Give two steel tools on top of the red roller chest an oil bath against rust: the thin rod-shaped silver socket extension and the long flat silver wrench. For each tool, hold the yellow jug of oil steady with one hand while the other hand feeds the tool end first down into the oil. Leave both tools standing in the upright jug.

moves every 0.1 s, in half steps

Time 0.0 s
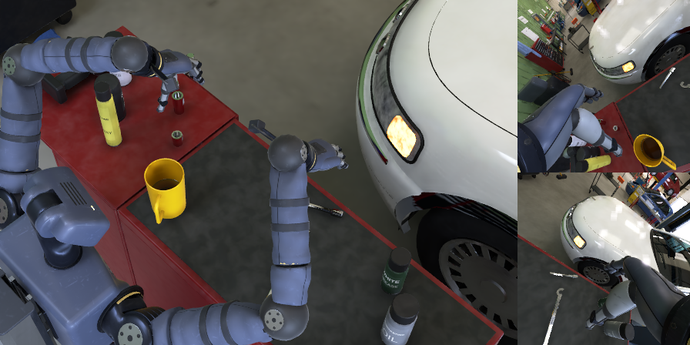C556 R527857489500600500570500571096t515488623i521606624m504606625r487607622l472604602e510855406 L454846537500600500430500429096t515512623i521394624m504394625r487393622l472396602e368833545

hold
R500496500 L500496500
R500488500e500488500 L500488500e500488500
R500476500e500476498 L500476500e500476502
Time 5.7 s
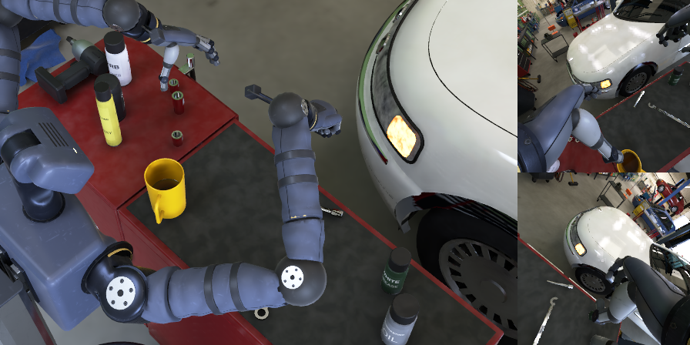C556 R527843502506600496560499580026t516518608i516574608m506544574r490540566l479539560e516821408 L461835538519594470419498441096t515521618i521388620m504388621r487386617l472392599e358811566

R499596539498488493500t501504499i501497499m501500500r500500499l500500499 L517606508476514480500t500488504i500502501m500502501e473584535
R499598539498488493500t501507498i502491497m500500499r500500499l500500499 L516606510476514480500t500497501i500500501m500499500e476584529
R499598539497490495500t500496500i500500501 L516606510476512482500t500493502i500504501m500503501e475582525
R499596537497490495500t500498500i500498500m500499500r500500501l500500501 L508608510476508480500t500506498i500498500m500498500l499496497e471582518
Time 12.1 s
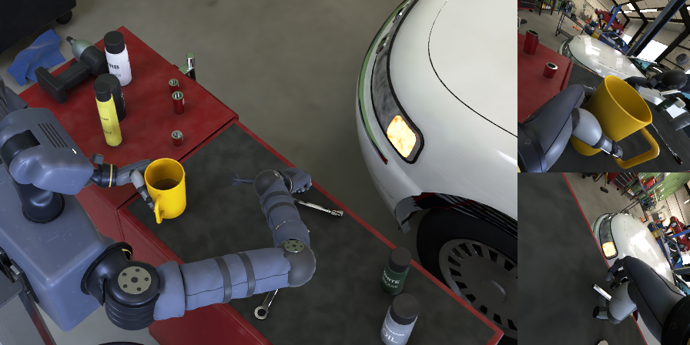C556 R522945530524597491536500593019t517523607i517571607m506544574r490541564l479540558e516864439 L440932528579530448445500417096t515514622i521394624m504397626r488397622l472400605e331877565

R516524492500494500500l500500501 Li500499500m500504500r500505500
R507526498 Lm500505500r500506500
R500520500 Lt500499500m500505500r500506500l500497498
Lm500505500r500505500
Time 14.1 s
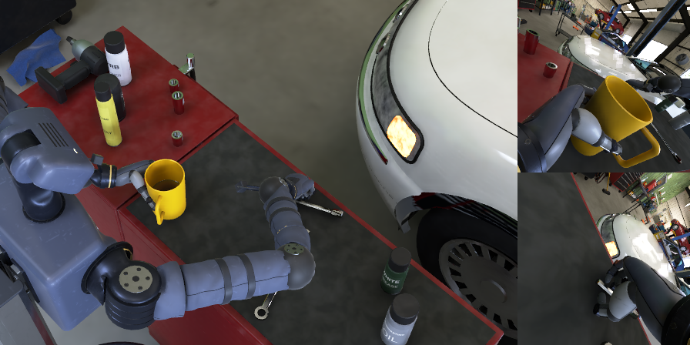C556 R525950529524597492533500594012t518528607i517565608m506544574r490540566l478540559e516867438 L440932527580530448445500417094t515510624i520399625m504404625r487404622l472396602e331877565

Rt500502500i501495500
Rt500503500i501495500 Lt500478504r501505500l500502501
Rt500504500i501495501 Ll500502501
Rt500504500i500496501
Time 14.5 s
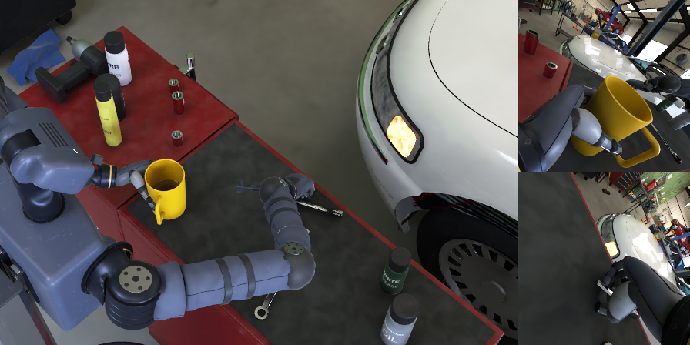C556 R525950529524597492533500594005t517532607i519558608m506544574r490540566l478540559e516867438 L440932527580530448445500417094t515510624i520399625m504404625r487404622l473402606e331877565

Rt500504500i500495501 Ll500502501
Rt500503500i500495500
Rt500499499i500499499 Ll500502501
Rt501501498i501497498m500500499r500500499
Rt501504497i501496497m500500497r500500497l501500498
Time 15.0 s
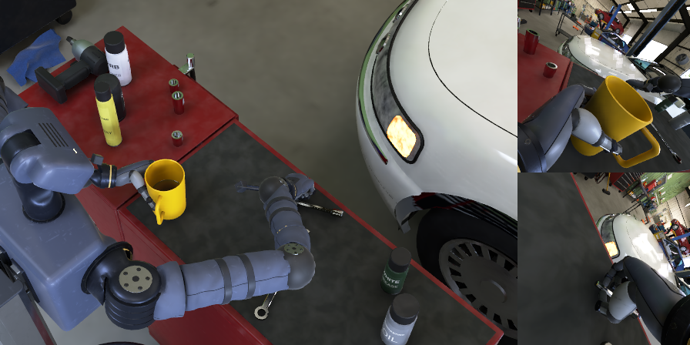C556 R524950529524597492533500594003t517532606i519556608m506544574r490540565l478540559e515867438 L440932527580530448445500417094t515510624i520399625m504404625r487404622l473405607e331877565

Rt501506497i501495497
Rt500506498i501494498m500500497r500500497l501501497
Rt500503499i501496499m500500497r500500497
Rt500501500i500497499m500500497l500500498
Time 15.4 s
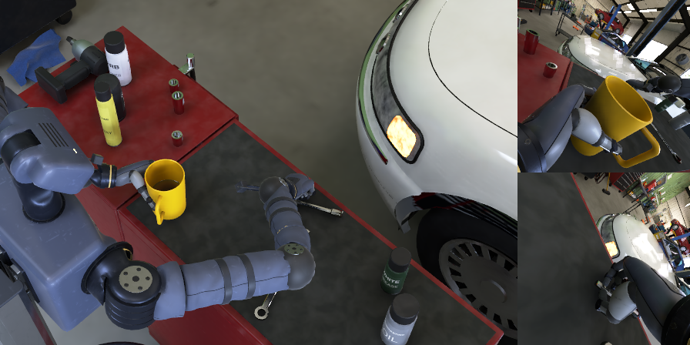C556 R525950529524597492533500594001t518534606i519556608m506544570r491541562l479540556e516867438 L440932527580530448445500417094t515510624i520399625m504404625r487404622l473405607e331877565

Rt500502499m500500497r499500497l500500498
R500494500t500503498i500495498m500500497l500500498
R500478500i501496498m500500497r500501498l500501498
R500462500t500502499i501497498
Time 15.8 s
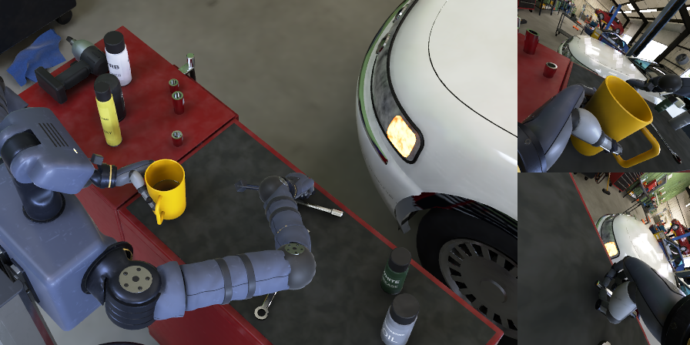C556 R524948529524597492533500594001t518534606i519556608m506544567r490541559l479541554e516865438 L440932527580530448445500417094t515510624i520399625m504404625r487404622l473405607e331877565

R500454500498500500500t500501499
R500448500 Lt499479504i501508502r500506501l500501500
R500444500i500496498m500500501r499501501l500500501
R500438500t500502499i500495498r499501500
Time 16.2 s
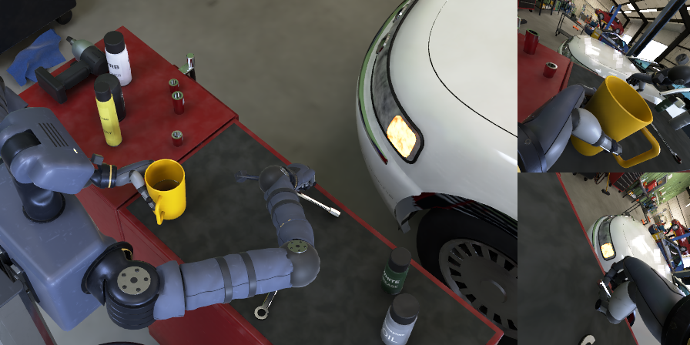C556 R525937529524597491533500594001t518534606i519556608m506544566r490541559l479541553e518859436 L440932527580530448445500417094t515511623i521399625m504404625r487404622l473406607e331877565

R500434500t500503498i501495497m500501499l500500499 Lm501512500r500505501l500501501
R500438498t500504498i501494497m500501498r500501498
R500450498
R500468500t500505498i501494497m500500498r500501498l500501498
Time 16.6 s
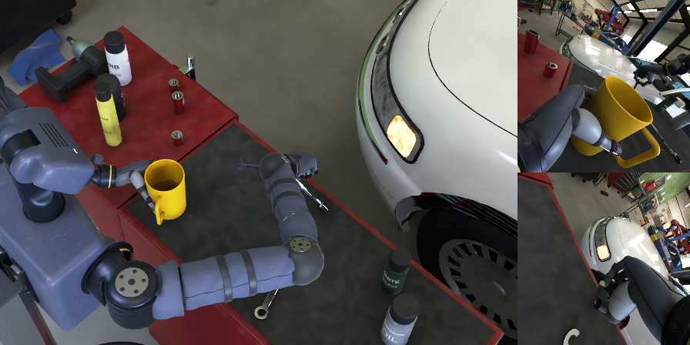C556 R525924529524597491533500594001t518534606i519555608m506545564r490543557l478541552e519852434 L440932527580530448445500417094t515511623i521399625m504404626r487404622l473407608e331877565

Lt501479504r500504500
R500498500t500507497i501493497
Rr500500499
hold
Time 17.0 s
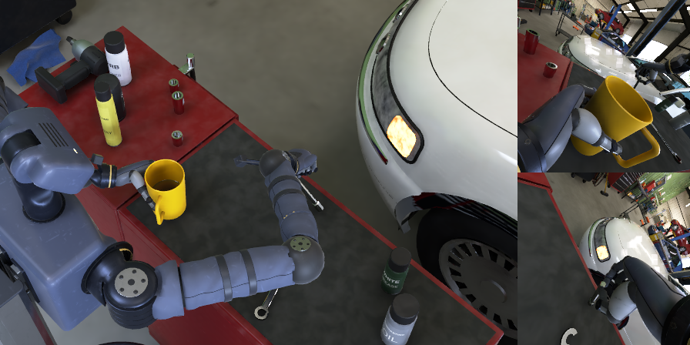C556 R525923529524597491533501594000t517534607i519554608m506545563r490543556l478542551e519851434 L440932527579530448445500417094t515510624i521399625m504404626r487404622l473407608e331877565

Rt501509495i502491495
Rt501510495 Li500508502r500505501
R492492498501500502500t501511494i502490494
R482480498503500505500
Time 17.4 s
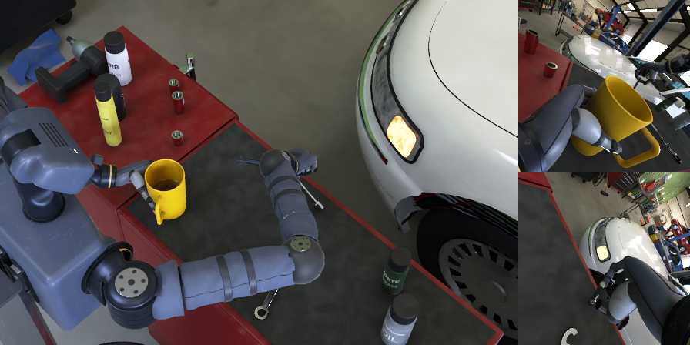C556 R524923529524597491533501594000t517534607i520554608m506545563r490543556l478542551e519851434 L440932527579530448445500417094t515510624i521398625m504404626r487404622l473407608e331877565

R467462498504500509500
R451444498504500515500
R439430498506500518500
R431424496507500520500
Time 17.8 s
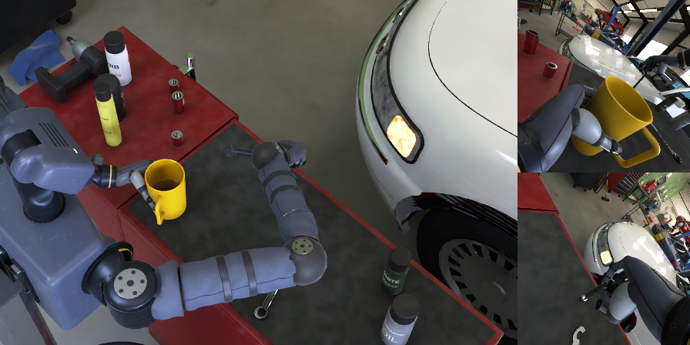C556 R514911529514599495533500594000t517534607i520554609m506545563r490543556l478542551e520847431 L440932527579531448445500417094t515510624i521398625m504404626r487404622l473407608e331877565

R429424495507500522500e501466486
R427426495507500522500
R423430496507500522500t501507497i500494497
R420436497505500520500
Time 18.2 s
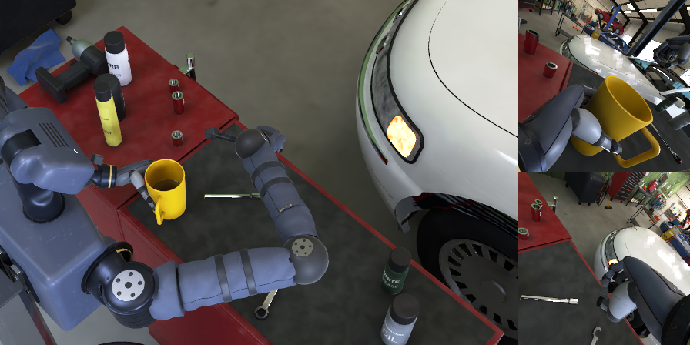C556 R497895528498600501533500594000t517539604i521549605m506545563r490543556l478542551e520840429 L440932527580530448445500417094t515510624i521398625m504404626r487404622l473407608e331877565

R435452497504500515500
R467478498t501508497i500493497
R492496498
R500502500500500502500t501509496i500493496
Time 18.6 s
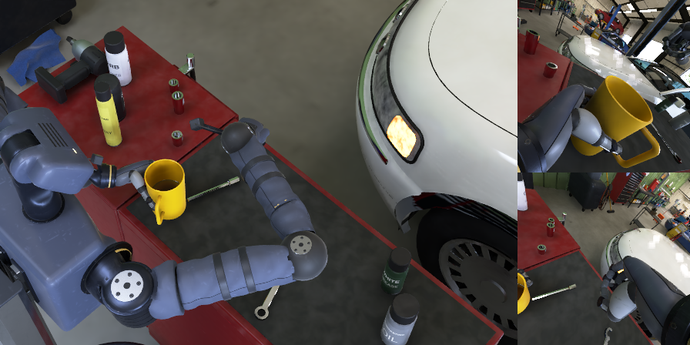C556 R488889528491600503533500594000t517539606i520549607m506545563r490543556l478542551e519838429 L440932527580530448445500417094t515510624i521398625m504404626r487404622l473407608e331877565

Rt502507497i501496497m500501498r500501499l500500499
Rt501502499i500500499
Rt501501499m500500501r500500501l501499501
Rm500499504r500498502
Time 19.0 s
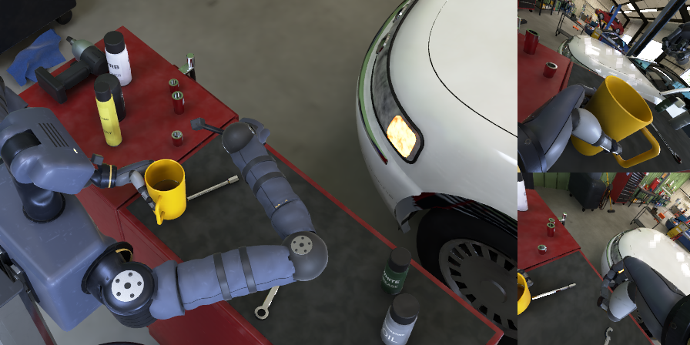C556 R488889528490599503533500594000t517539606i519551607m506545562r490543555l478542550e519838430 L440932527579531448445500417094t515510624i521398625m504404626r487404622l473407608e331877565

Rt501499502i500502504m500498503l501499502
Rt501492510i497516515m500499503r500499502
Rt499470519i495537519m500498504l500500502 Lt500481504i500507502m500513500r501505500
Rt497457516i496546512m500500506r500499506l501499503
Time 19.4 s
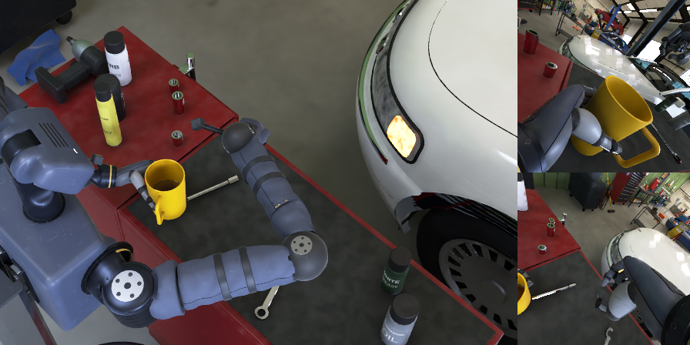C556 R488889528490599503533500594011t518530616i516567622m506543566r490542558l478541552e519838430 L440932527580530448445500417094t515510624i521398625m504404626r487404622l473407608e331877565

Rt497459507i499538502m500500506r500499505l501497504
Rt500478500m500501506l500499505
Rt500489498i501508498r500500502
Ri500502499r500500502l500500503
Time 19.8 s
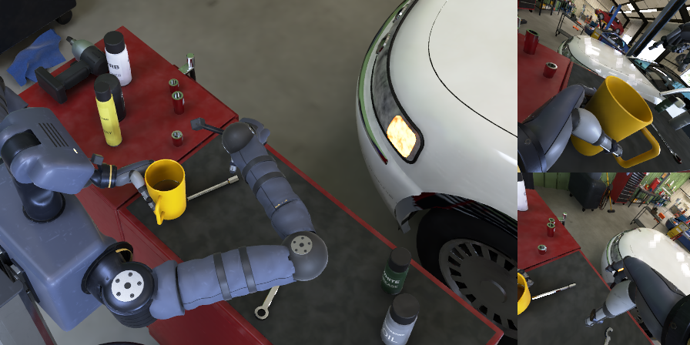C556 R488889528490599503533500594069t516490624i515604624m506543574r490541563l478539558e519838430 L440932527580530448445500417096t515512623i521397625m504404626r487404622l473407608e331877565

Rt499502500i499498500r500500503
R500498500500508500500t499512501i499489501
R500494502500520502500t500513501i500483501
R499492506497534503500t500513500i500486500
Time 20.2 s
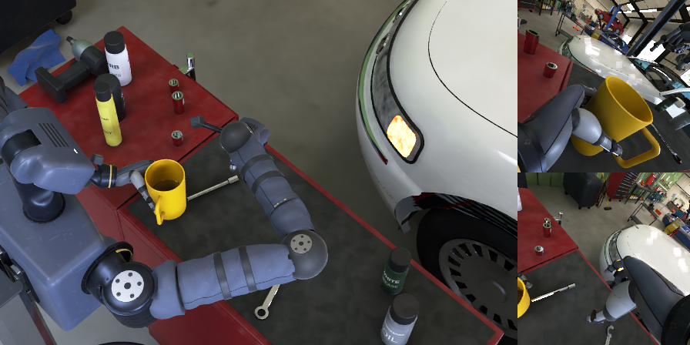C556 R488888528490599504540501592055t515499624i515594625m506544574r490541566l479539559e519838431 L440932527580530448445500417096t515512623i521397625m504404626r487404622l473407608e331877565

R498490510497544503500t500512500i500487500
R498490510497548503500t500513500i500487500
R498492510497550503500t500514500i500487500
R498498510497550503500t500511500i500495500
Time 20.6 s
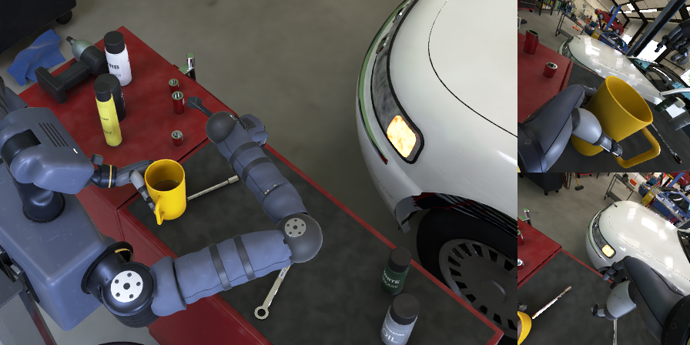C556 R488887530488599505566504575035t515511624i515579625m506544574r490541566l479539559e516835439 L440932527580530448445500417096t515512623i521397625m504404626r488404622l473407608e331877565

R498500508497550503500t500502500i500496500 Lt502479505m500512500
R498504508497550505500t500501500
R498506510497550505500t500499500i500499500
R498510510495550503500t501506499i501495499m500500499r500500499
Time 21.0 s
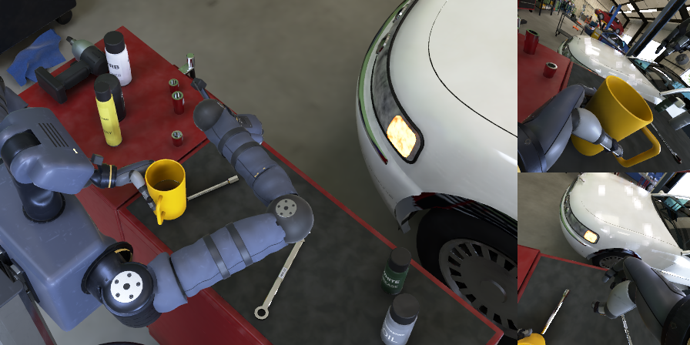C556 R487887532487599508591509540026t515518624i515574625m506544574r490541566l479539559e512834449 L440932527580530448445500417096t516513623i521397625m504404626r488404622l473407608e331877565

R498514510495550503500t500501500i500500501m499500500r500499500
R498518510497550505500t500507499i500494499m500500499r500500499 Lt500479505i500508502
R498520508497550505500t499500500i500502500m500500501r500500501
R498524508497550503500i500501500
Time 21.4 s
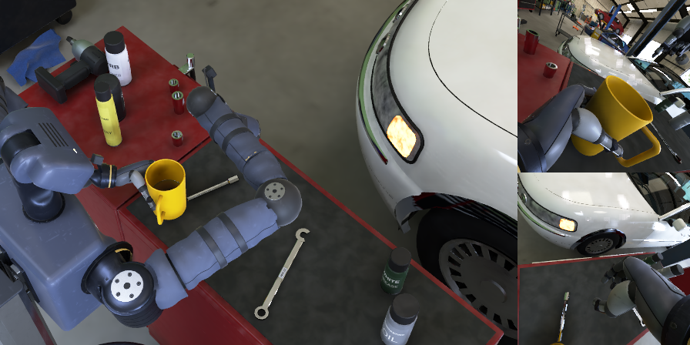C556 R487890534487599510599512507020t515522624i515571625m506543574r490540565l479539559e507835459 L440932527580530448445500417096t516513623i521397625m504404626r487404622l473407608e331877565

R498526510497550503500m500500501
R498530510497548505500e470502540
R498532510497548503500e468496538 Lt499480505i500507502r500505501
R498534510497550503500e471512534
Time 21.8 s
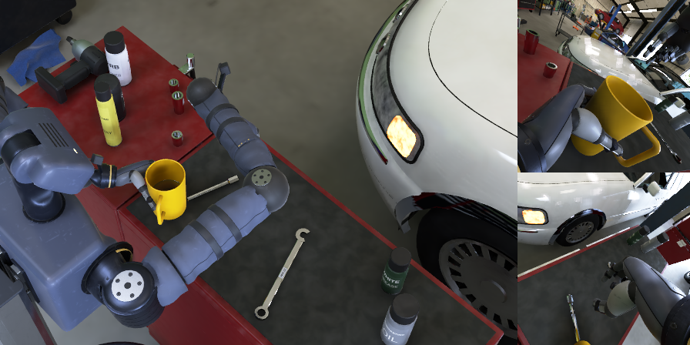C556 R486897537488599513592515465023t515521624i515573625m506543574r490540566l479539559e500837467 L440932527580530448445500417096t516512623i520397625m504404626r487404622l473407608e331877565

R498540508497550505500e476536531
R498544510497550505500e476550529
R498548510497550503500e472546530
R498550510497548503500
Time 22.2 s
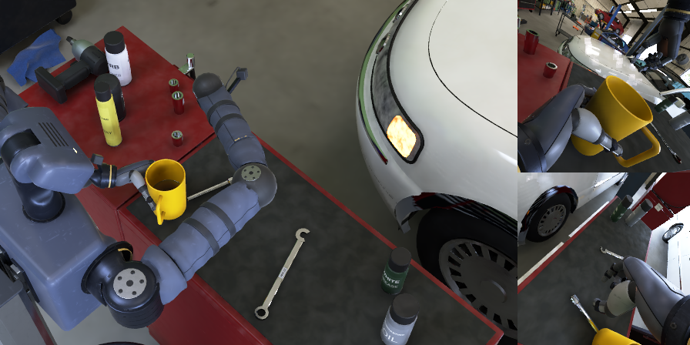C556 R486907539490599514571517432023t515521624i515573625m506543574r490540566l479539559e495846474 L440932527580530448445500417096t516512623i520397625m504404626r487404622l473407608e331877565

R498550510499548504500
R498544508499542504500
R499534506499530504500
R500518502500516502500 Lt498480504r501504500
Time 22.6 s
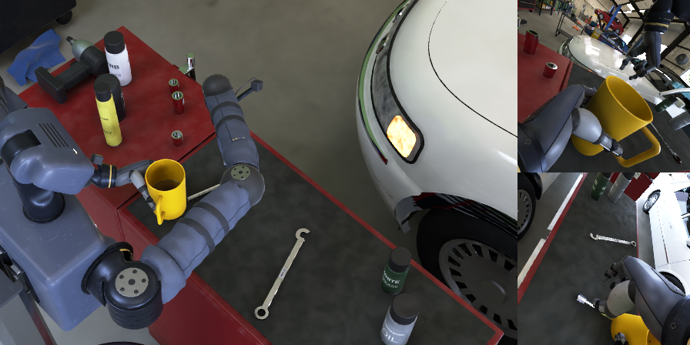C556 R485917541492598515546517413023t515521624i515573625m506543574r490540566l479539559e489853479 L440932527580530448445500417096t516512623i520397625m504404626r487404622l473407608e331877565

R500506500500506500500
hold
hold
R497518503 Lt500482504r500505501
